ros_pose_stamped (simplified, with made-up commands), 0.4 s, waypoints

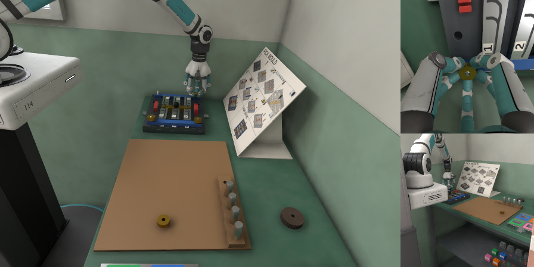R 532 456 56, 0 0 -100, -63 77 0, 24, tips 0 -20 146, 19 -6 146, 12 16 146, -12 16 145, -18 -6 146. Base. Camera 601 -517 502, -3 83 -56, 99 9 8
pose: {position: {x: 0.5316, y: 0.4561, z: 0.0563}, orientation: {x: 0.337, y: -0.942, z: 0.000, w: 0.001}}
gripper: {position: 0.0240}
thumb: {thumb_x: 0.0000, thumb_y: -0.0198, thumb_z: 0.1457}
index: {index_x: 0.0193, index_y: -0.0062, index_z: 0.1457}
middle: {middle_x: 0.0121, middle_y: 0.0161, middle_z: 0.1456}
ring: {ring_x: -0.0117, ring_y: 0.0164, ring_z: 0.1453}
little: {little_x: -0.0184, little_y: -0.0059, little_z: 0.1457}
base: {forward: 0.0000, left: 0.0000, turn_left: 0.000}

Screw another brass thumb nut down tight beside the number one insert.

pose: {position: {x: 0.5312, y: 0.4568, z: 0.0577}, orientation: {x: -0.074, y: -0.997, z: 0.000, w: 0.002}}
gripper: {position: 0.0089}
thumb: {thumb_x: 0.0000, thumb_y: -0.0060, thumb_z: 0.1381}
index: {index_x: -0.0002, index_y: 0.0002, index_z: 0.1343}
middle: {middle_x: -0.0004, middle_y: 0.0006, middle_z: 0.1342}
ring: {ring_x: -0.0009, ring_y: 0.0011, ring_z: 0.1349}
little: {little_x: 0.0008, little_y: -0.0004, little_z: 0.1343}
base: {forward: -0.0002, left: 0.0000, turn_left: 0.000}
